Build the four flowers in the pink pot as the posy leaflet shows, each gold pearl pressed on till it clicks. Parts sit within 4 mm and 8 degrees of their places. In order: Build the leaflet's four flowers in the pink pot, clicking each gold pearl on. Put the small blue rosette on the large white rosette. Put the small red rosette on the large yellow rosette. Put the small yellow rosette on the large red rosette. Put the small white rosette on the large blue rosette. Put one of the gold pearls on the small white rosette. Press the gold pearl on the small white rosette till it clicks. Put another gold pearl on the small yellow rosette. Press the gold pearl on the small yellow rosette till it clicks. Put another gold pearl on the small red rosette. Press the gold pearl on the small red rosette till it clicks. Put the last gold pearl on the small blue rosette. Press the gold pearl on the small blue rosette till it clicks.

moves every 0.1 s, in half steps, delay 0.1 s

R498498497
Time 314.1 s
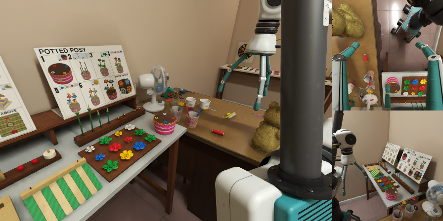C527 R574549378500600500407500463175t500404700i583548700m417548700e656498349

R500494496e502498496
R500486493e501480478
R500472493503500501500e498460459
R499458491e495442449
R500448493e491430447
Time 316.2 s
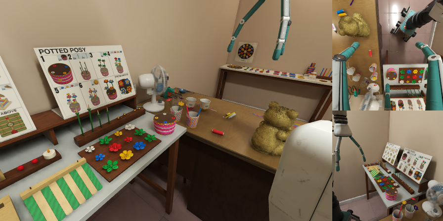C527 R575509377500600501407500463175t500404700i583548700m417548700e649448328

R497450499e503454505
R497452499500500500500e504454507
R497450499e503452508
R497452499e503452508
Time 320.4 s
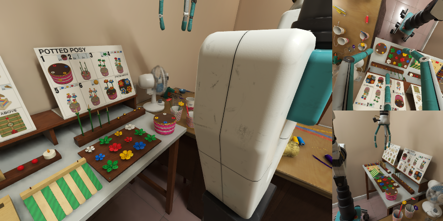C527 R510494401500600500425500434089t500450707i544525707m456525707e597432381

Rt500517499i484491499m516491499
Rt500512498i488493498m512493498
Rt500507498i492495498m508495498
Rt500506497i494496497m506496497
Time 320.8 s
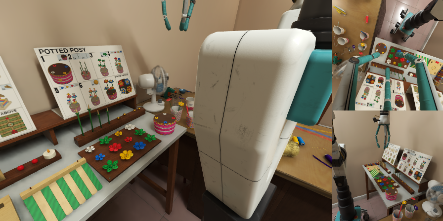C527 R510494401500600500425500434050t500469705i527516705m473516705e597432381

Rt500506497i494497497m506497497
Rt500506497i495497497m505497497
Rt500507497i495497497m505497497
R499496494i496498497m504498497
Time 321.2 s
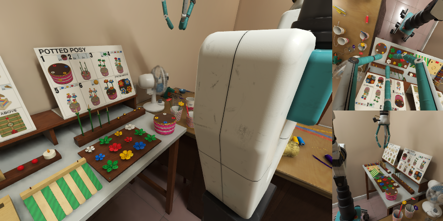C527 R510494401500600500425500434033t500477701i520511701m480511701e597432381

R498496492
hold
hold
hold
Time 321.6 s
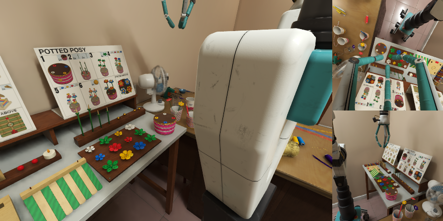C527 R510494400500600500425500434028t500480700i517510699m483510699e597432381

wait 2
R502498500
R503502504502500502500
R504506509
R504510518505498503500
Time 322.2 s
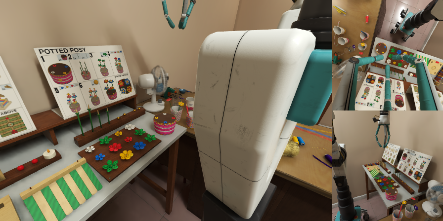C527 R510494402499600501425500434028t500480700i517510699m483510699e597432381

R505512523505498505500e519508502
R509518531508498507500e524508499
R512520538508498509500e528510498
R513524544510496508500e531512500
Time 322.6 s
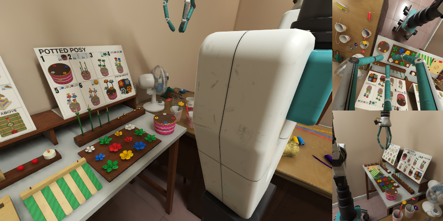C527 R512497407496600504426500433028t500480700i517510699m483510699e600433381

R515530550510496510500e535514501
R517534554511494512500e539516502
R517538554511492514500e543520501
R517542554512490516500e546524503
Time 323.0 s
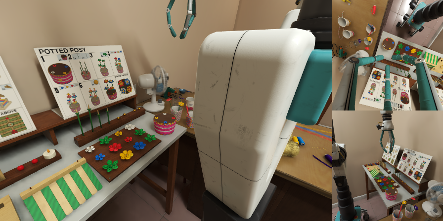C527 R514503417489599509428498430028t500480700i517510699m483510699e606435380

R511546551512490518500e548528504
R500546541509488523500e551532508
R484542522502486530500e552536512
R463532498496486538500e552540516
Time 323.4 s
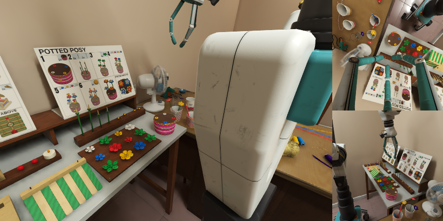C527 R513511425475596512434493425028t500480700i517510699m483510699e614440381

R439516472488488548500e550546522
R418494448477490556500e547552529
R404468432470494561500e542554532
R403446428462498561500e538554533
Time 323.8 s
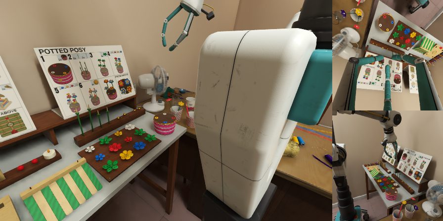C527 R499511418447585500445465424028t500480700i517510699m482510699e621447385

R410426431459504560500e532554534
R418412440455508558500e530558537
R428402450451510557500e530560537
R439398464448514554500e528562537
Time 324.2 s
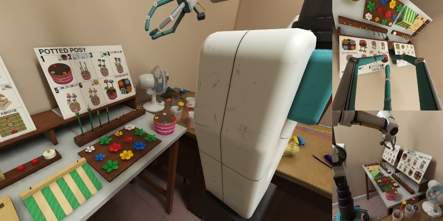C527 R482496407421559483461431439028t500480700i517510699m482510699e625454390

R449396480445518550500e526562535
R460398496442522547500e526566535
R470408512440524543500e525568533
R479420529437526540500e525570533
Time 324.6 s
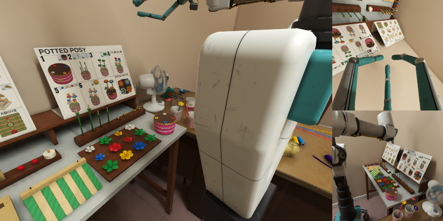C527 R473477405407529479478407471028t500480700i517510699m482510699e628463395

R489436545434528534500e525572532
R495456556430530527500e525574530
R503480565428532519500e524578528
R507508574427532513500e524582526
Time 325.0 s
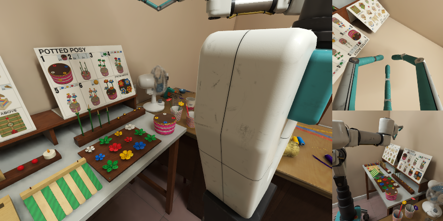C527 R472467415401505489493401514028t500480700i517510699m482510699e631473400

R514532577426532507500e525584521
R518562576426530499500e524586517
R523590571427528491500e524592515
R527616562427524485500e525596511
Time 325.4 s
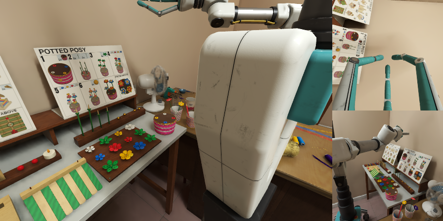C527 R475475430400503506501417555028t500480700i517510699m482510699e635488404

R527636543430518480500e520602510
R526654515433510475500e516606507
R521664483437498470500e510618508
R513668444442484467500e498626511
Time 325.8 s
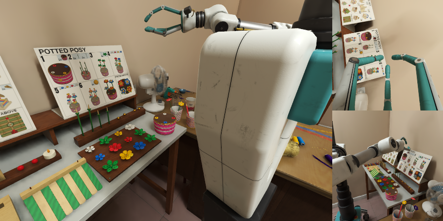C527 R481502436402519509497446584028t500480700i517510699m483510699e638506405

R505654405453468469500e486628513
R497620388472458473500e475614518
R490580396492456479500e462586524
R487548419507460486500e462558524
